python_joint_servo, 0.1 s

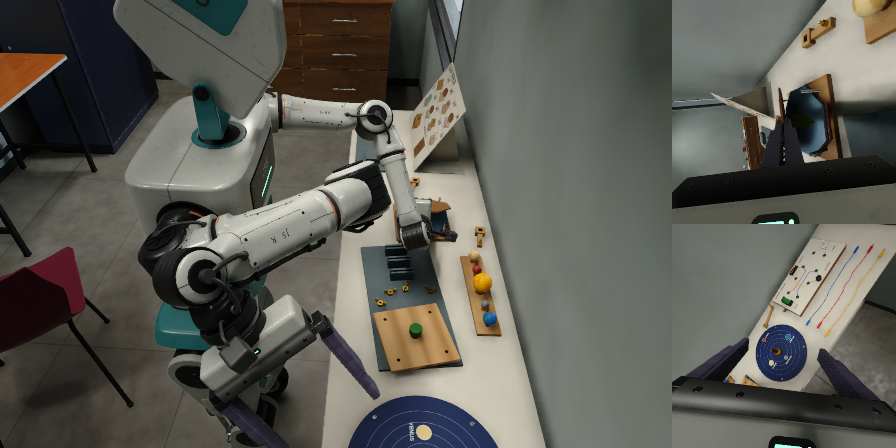R joints 109 -14 60 133 88 111 -51, 312 -464 403, 55 -15 -82, -78 -42 -45, 128. L joints 86 11 -133 76 -119 103 69, 526 327 96, 21 88 -42, 3 -43 -90, 3. Torso joints 398. Base. Camera 351 -745 986, -6 74 -67, 100 8 -1
right.servo_j([1.896, -0.239, 1.050, 2.325, 1.528, 1.944, -0.886])
right.gripper.move(0.128)
left.servo_j([1.506, 0.196, -2.324, 1.334, -2.073, 1.790, 1.199])
left.gripper.move(0.003)
torso.move(0.398)
base.move(0.000, 0.000, 0.000)

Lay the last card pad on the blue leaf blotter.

left.servo_j([1.506, 0.196, -2.324, 1.335, -2.073, 1.789, 1.198])
left.gripper.move(0.043)
